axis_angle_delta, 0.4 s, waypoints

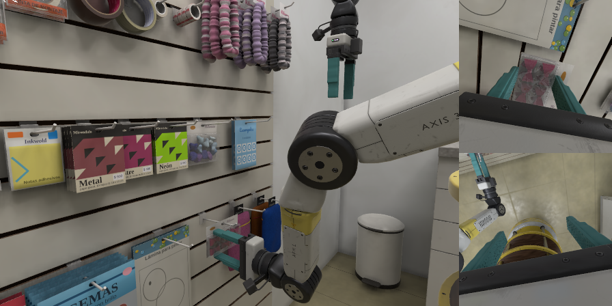R 541 -158 1062, 0 0 -100, 0 -100 0, 110. L 800 64 637, 100 -1 2, -2 2 100, 62. Camera 280 621 1009, 64 -76 -14, -76 -65 -2

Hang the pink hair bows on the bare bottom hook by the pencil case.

right position: 0.0 0.0 0.0
left position: 1.0 0.0 -0.2; rotation: -0.06 -1.00 -0.02 4.6; gripper: 5.7
